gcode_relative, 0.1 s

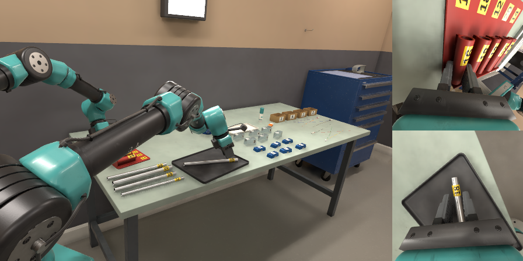R 903 -323 53, 30 -33 -90, -79 -62 -3, 23. L 740 204 31, -24 -48 -85, -37 -76 53, 23. Camera -176 -544 562, 88 31 -35, 35 -93 7

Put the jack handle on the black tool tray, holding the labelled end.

T1 G91 G1 X-4.5 Y4.6 Z13.3 A0.0 B0.0 C0.0 S63.4
T2 G91 G1 X-2.6 Y-0.2 Z0.0 A0.0 B0.0 C2.7 S0.5
